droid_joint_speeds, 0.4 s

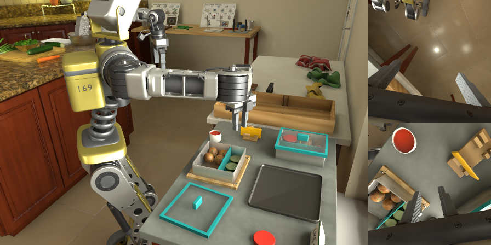R joints 91 37 -101 96 -91 80 -47, 461 -154 99, -1 0 -100, 96 28 -1, 34. L joints 0 110 17 136 -65 86 -131, 274 296 249, 0 0 -100, 0 100 0, 110. Torso joints 428. Base. Camera -46 -1061 637, 27 85 -45, 95 -32 -4

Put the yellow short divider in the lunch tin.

[-0.12, -0.63, 0.07, -1.04, 0.08, 0.02, -1.50, 0.69, 0.00, 0.00, 0.00, 0.00, 0.00, 0.00, 0.00, 0.00, 0.000, 0.000, 0.000, 0.000]
